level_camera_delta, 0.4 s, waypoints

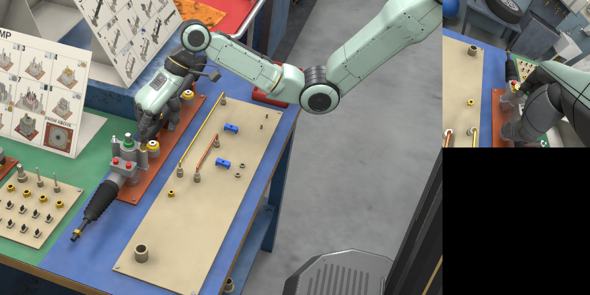R -109 973 1105, 0 100 0, -77 0 -63, 38, tips 19 18 149, 18 98 150, 8 52 90, -14 48 80. Camera 2034, 3 68 74, 100 -5 0

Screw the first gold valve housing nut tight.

R499501472500500500498t500500500i501496500m500500499r500500500
